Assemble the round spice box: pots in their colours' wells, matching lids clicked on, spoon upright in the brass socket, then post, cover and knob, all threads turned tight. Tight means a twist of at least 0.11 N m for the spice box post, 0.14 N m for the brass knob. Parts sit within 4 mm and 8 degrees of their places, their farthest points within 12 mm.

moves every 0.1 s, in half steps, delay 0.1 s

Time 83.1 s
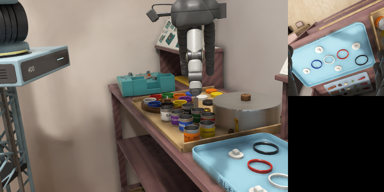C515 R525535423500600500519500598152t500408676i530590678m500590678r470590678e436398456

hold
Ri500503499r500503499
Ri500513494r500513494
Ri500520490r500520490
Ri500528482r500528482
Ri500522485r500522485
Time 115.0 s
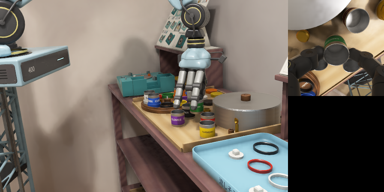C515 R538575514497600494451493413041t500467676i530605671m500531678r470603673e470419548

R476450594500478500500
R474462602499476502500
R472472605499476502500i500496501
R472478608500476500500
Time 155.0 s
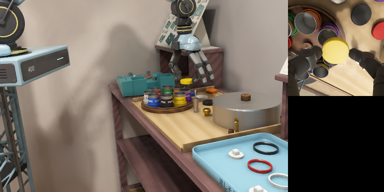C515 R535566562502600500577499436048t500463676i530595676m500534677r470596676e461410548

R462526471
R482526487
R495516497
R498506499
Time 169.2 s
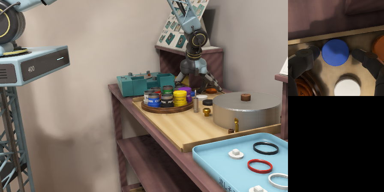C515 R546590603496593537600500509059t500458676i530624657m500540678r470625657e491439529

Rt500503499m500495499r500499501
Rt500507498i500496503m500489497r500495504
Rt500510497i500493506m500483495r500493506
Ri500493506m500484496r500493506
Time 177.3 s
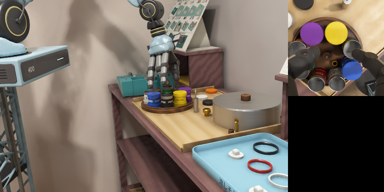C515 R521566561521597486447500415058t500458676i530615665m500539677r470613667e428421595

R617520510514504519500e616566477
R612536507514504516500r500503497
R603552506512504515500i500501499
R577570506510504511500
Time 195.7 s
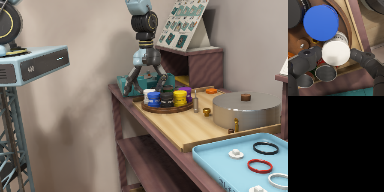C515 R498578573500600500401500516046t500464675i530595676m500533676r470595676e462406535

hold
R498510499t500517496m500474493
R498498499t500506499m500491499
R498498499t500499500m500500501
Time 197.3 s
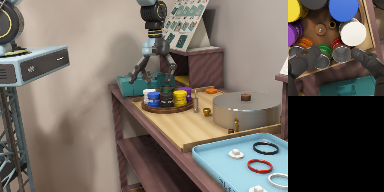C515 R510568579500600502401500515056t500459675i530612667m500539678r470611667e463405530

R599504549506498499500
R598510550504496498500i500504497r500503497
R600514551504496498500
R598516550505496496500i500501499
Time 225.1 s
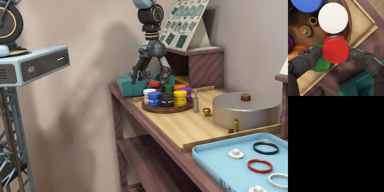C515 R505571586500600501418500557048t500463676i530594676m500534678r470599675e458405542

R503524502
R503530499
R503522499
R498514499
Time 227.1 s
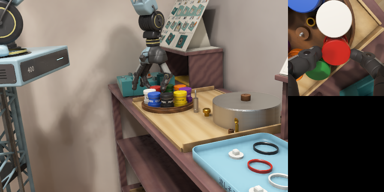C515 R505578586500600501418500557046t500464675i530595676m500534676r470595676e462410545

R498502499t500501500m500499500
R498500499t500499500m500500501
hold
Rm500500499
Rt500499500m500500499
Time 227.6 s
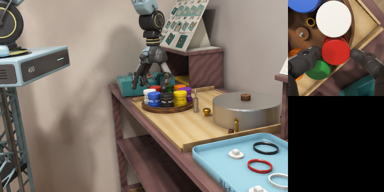C515 R505578586500600501418500557051t500461675i530595676m500535677r470595676e462409545

R500500500t500499500m500501500
R500490500m500501500
R501474498t500499500
R503452492
R507436481500498500500t500500501i500530481m500501502r500530481
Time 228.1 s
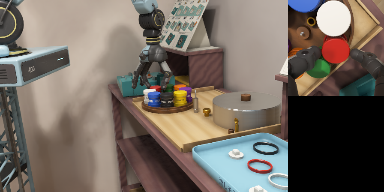C515 R505576586500600501418500557053t500461675i530595676m500537676r470595676e461408544

R522438457500494500500t500504501m500497502
R537450431499490502500t500508501m500493501
R546466413501488503500t500511500m500489500e500482436
R548474405500488500500t500512500m500488500e505488437
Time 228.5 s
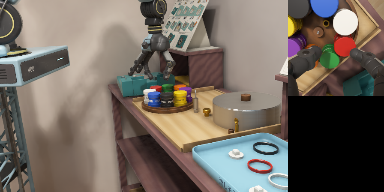C515 R509564578500600500416500554048t500463676i530623659m500535678r470622659e457401534

R547484402500488500500t500502500i500501499m500497500e510496435
R551492400500486500500t500509498i500498502m500486496r500499501e514502436
R553496401500486500500t500501500i500501499m500499500r500501499
R550498402500488500500t500504500m500497500
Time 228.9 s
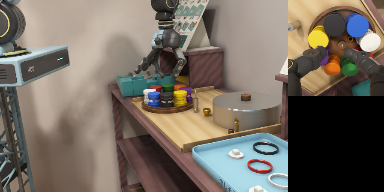C515 R519560558500600501411499546030t500471675i530624658m500525677r470623658e458400520

R549502401498488499500t500503500i500501499m500497500r500501499
R551504400498486499500t500512496i500498502m500482493r500498502
R552506403498486499500t500501501i500502498m500500501r500502498
R549508403500488500500t500504499i500501499m500495499r500501499
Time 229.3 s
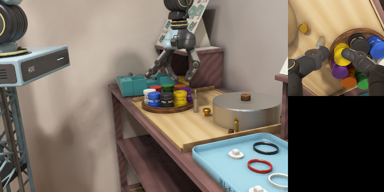C515 R530560538500600500407500537017t500477675i530622659m500517676r470622659e462402508

R549510401500488500500t500496502i500503497m500510504r500503497
R550510402501488498500i500503497r500504497
R550512402499486497500e519526448
R550514402498486499500t500498501i500504496r500503497e519528451
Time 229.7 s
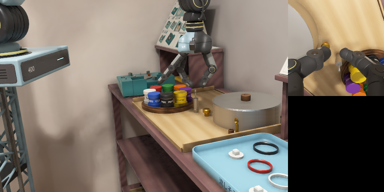C515 R539561520499600500404499529015t500479675i530622660m500517677r470621660e467407495

R549518403498486499500e521532447
R549520403500488500500e522536443
R549522403500488500500e522540438
R548522405499488497500i500505496e518548419
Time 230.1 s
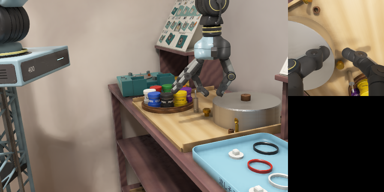C515 R551565498500600500402499519021t500476676i530622660m500521678r470625657e471414483

R547526411499488497500e513556404
R539528420499490497500i500503497e510558409
R527526446e510548435
R515522472498496499500e507532462
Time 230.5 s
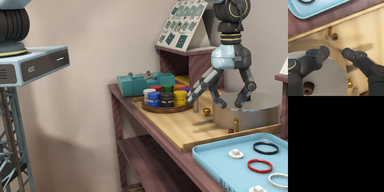C515 R560570480500600500401500510022t500476676i530625656m500521678r470625657e474425466

R506512490e505516484
Re502504497
R500500500
hold
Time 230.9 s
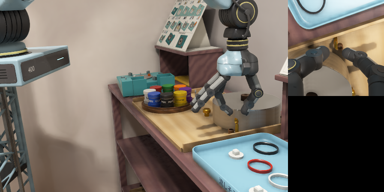C515 R562573476500600500400500508022t500476676i530625656m500521678r470625657e475429460

R500502500
R500514500
R499526502
R499532502503500499500
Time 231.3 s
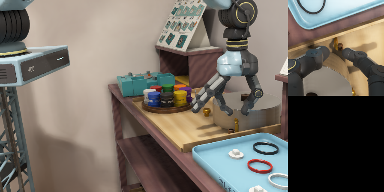C515 R562574476500600500400500508022t500476676i530625656m500521678r470625657e476430460

R500528500t500502500m500499500
R498518499t500505500m500496500
R500510500
Rt500505500m500496500
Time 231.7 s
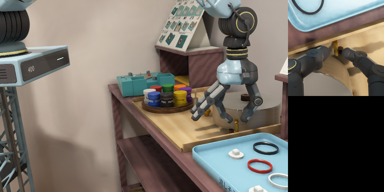C515 R562580476500600501400500508021t500477676i530625656m500521678r470625657e478433459

Rt500505500m500496500
Rt500505500m500496500
Rt500505500m500496500
Rt500505500m500496500
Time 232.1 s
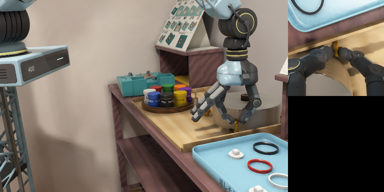C515 R562580476501600501400500508009t500483676i530625656m500515678r470625657e478433459

Rt500505500m500496500
Rt500501499i500499501m500498499
Rt500503498i500496503m500494497r500497503
Rt500506497i500493506m500489495r500493506
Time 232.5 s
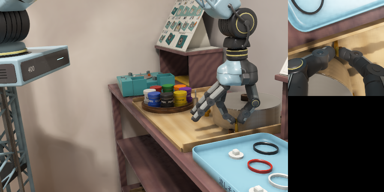C515 R562580476501600501400500508004t500486676i530625656m500514678r470625657e478433459

R498488503t500507497i500493506m500489495
R495472508i500492506r500492506
R485450528498498499500i500492506r500492506
R472438548500494500500i500492506m500490496r500492506
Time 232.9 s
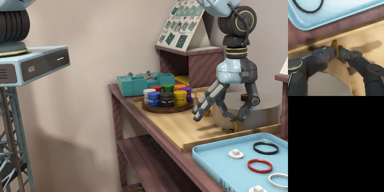C515 R562578477501600501400501509002t500487675i530618663m500512677r470618663e477431460

R461434573500492500500i500492505r500492505
R452444583499490502500i500492505r500492505
R448454593499490502500i500492505r500492505
R446462596502490501500i500492505r500492505
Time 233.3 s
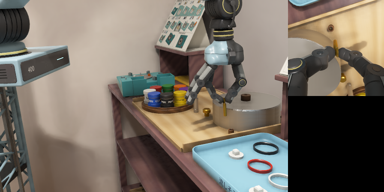C515 R554566489501600500400501504002t500487675i530608670m500512677r470608669e470420466

R445468595502490501500i500492505r500492505
R444474597501490503500
R445478602499488502500
R445480602500488500500e482468555
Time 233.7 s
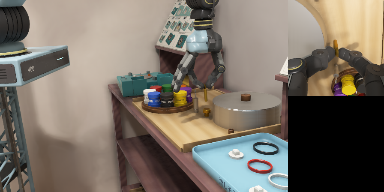C515 R543559509501600500400501497002t500487675i530599675m500512677r470599675e465410476

R443484599502490501500e483472553
R443488599502490501500
R443494601502490501500
R443498601502488501500
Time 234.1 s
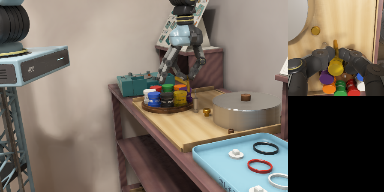C515 R532556530501600500401501489002t500487675i530598676m500512677r470598676e462404487

R443502601501488503500
R443508599499488502500
R444518600500490500500
R446528596500490500500
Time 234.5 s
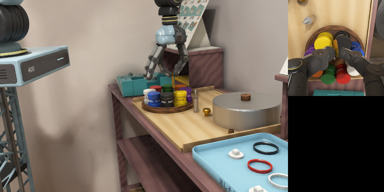C515 R520556550500600500402500481002t500487675i530598676m500512677r470598676e461402498

R454544580502492501500
R465556563502492501500
R478552536i500500499r500501499
R490538515
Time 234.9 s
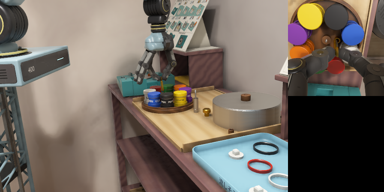C515 R510565567500600500403500475002t500487675i530598676m500512677r470598676e466405509

R498518499
R501506498i500497501r500498500
hold
Rr500497501
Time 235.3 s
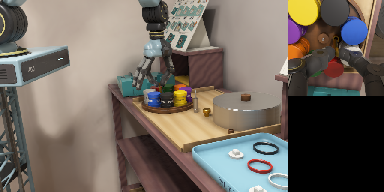C515 R509570569500600501403500474002t500487675i530597675m500512677r470598675e469408512

R501500498
R501508498500500504500
R504518498498500511500
R504524498
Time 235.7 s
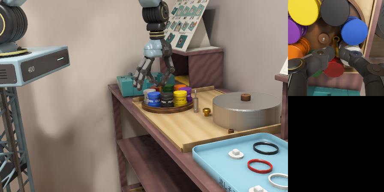C515 R509570569499600500403499474002t500487675i530594676m500512677r470596676e469409512

R503522499
R499514502
R499508502
hold
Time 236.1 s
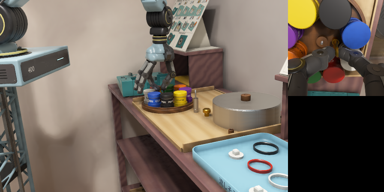C515 R509574569495600500404495474002t500487675i530594676m500512677r470595676e474413511

hold
hold
Rt500503498m500495498
Rt500499500m500499500
Rm500501500
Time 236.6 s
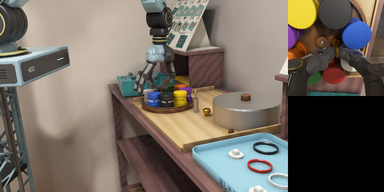C515 R509575569495600500404496474002t500487675i530594676m500512677r470595676e474413512

hold
Rt500499500m500501500
Rm500501500
Rt500497500m500502500
hold
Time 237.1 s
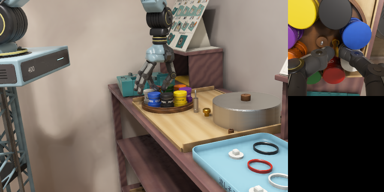C515 R509575569496600500404496474006t500485676i530594676m500514678r470595676e474413512

Rt500497500i500513494r500512494
Ri500520489m500501500r500517491
Rt500498500i500523486r500517490
Rm500501500r500516489
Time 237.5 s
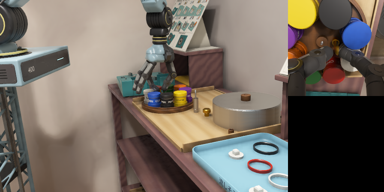C515 R509575569496600500404496474010t500482676i530605672m500516678r470604672e474413512

Ri500512491r500513490
Ri500507494r500510492
Ri500505495r500506495
R500494500
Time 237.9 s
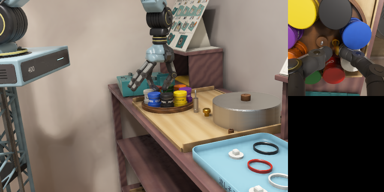C515 R509575569495600500404496474012t500481676i530622660m500517678r470621660e474413512

R500480500
R511466490r500501499
R529454473
R553454453501500498500t500496500i500501500m500504500
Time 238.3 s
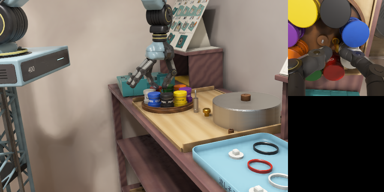C515 R510572569496600500404496474013t500481676i530624657m500517678r470624657e472411510

R573462437502500497500t500492500m500508500
R583474429500500496500t500491500m500509500e501504453
R587484425t500493500e506510457
R583496429499500497500
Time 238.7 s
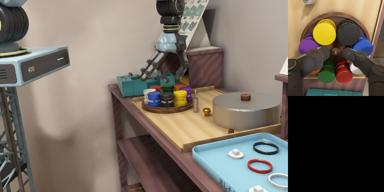C515 R524563557498600500403498474024t500475676i530625656m500523678r470625657e470410500

R579506431500500496500
R562516447500500496500
R537522467
R516520486
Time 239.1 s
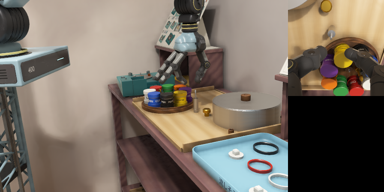C515 R539564544499600501404499474031t500471676i530625657m500526678r470625657e474415492

R505510496
hold
hold
hold
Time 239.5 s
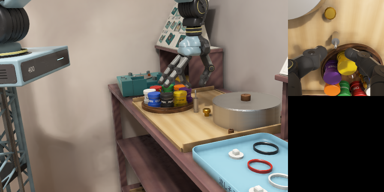C515 R542567542500600501404500474031t500471676i530625657m500526678r470625657e476417491

R499510502
R499522502
R500536500
R501544498
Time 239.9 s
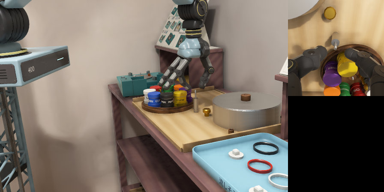C515 R542570542500600500404500474031t500471676i530625657m500526678r470625657e477418491

R500544500
R499538502
R499530502
R500522500t500502500m500499500
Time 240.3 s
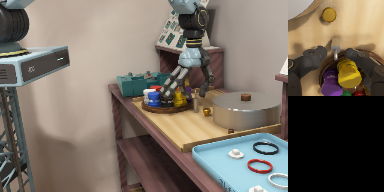C515 R542578542500600500404500474031t500471676i530625657m500526678r470625657e481423493

R501514498t500505500m500495500
Rt500508500m500492500
Rt500511500m500489500
Rt500502500m500498500
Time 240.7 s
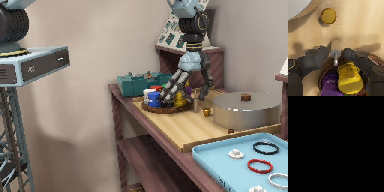C515 R542581542500600500403500474021t500476676i530625657m500521678r470625657e482425493

Rt500505498i500498502m500493497r500496503
Rt500508496i500494505m500487494r500493506
Rt500511496i500491508m500483493r500493506
R500500500i500491507r500492506
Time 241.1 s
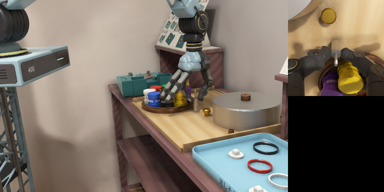C515 R542581542500600500403500474015t500480675i530621660m500518677r470620660e482424493

R500498500i500492506r500492506
R500488500i500492506r500492506
R499472502i500492505r500492505
R494444506i500492505r500492505
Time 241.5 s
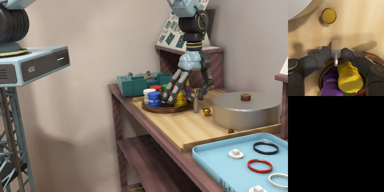C515 R542579542500600500404500474014t500480675i530612667m500518677r470611667e482424493

R488420511500498500500r500492505
R477410526500494500500i500493504r500492505
R463416543500488500500i500494503r500492504
R448440564500484500500
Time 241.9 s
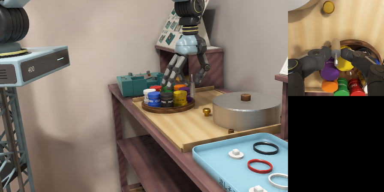C515 R538564546501600501404501471014t500480675i530603673m500518677r470602673e475415492

R436464575500480500500i500496502r500496502
R432494582499478502500i500496502r500496501
R433518580499478502500
R441536571500482500500
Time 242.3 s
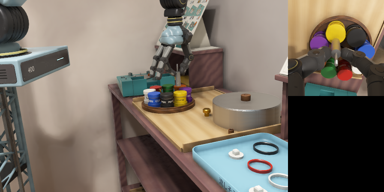C515 R525558561501600500409501458014t500480675i530598675m500518677r470595676e469408498

R450546556502486501500
R470542533502492501500i500498501
R489534514
R498518503
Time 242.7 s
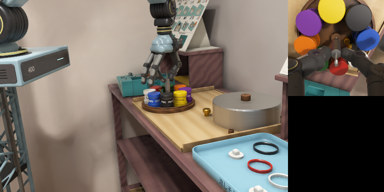C515 R517567571500600500413501450014t500480675i530596676m500518677r470594676e472411507

hold
hold
hold
R501508498
R501516498501498503500
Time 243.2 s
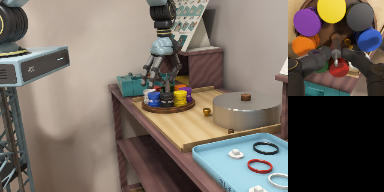C515 R517568571500600501413501450014t500480675i530595676m500518677r470594676e473412507

R501520498
R502518501
R500512500
hold
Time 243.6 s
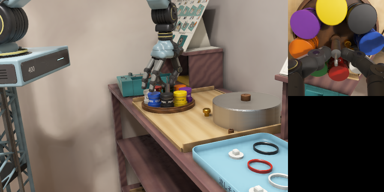C515 R517572571499600501414500450014t500480675i530595676m500518677r470594676e476415507

R500502500
hold
hold
R500500500499512497500t500511496m500482493r500501500
